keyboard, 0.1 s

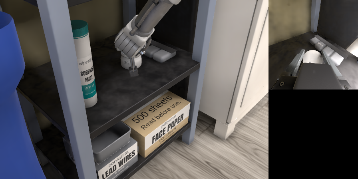R -21 427 824, -2 49 87, 100 1 1, 63. Camera 925, -1 60 80, 100 2 0

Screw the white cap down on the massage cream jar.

> x10
